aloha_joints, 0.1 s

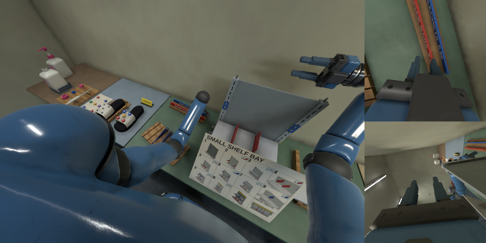R joints 13 64 66 94 -101 -143, 680 -136 520, 3 100 -7, 4 -7 -100, 40. L joints -4 31 85 -19 -99 56, 663 249 103, 29 30 -91, 84 -54 9, 28. Torso joints 627. Base. Camera 96 36 746, 54 29 -79, 48 -88 0
[-0.067, 0.542, 1.487, -0.333, -1.735, 0.983, 0.30, 0.235, 1.109, 1.149, 1.647, -1.770, -2.491, 0.42, 0.627, 0.000, 0.000, 0.000]

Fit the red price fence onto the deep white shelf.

[-0.063, 0.551, 1.472, -0.334, -1.737, 0.997, 0.30, 0.235, 1.108, 1.150, 1.647, -1.770, -2.492, 0.42, 0.627, 0.000, 0.000, 0.000]
